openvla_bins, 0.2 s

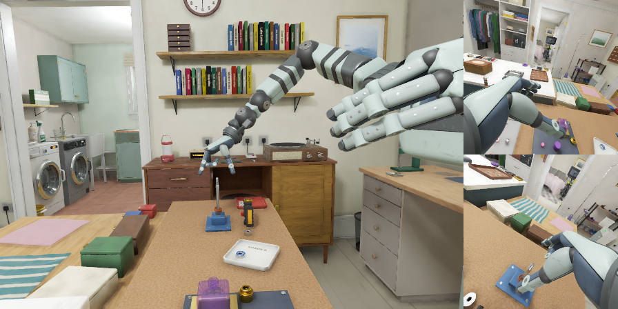R -47 51 850, 3 96 -27, -100 2 -4, 59, tips 12 -10 103, 13 86 105, 5 37 63, -8 34 55. L 132 -32 254, -41 37 83, 89 -4 46, 81, tips 13 10 103, 18 -89 104, 3 -89 105, -11 -90 102. Base. Camera 338, -2 -99 -14

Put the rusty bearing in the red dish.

128 128 128 128 128 128 185 128 129 128 127 126 128 128 128 128 128 128 128 128 128 128 128 128 128 255 128 128 128 128 128 128 128 128 128 128 128 128 128 128 128
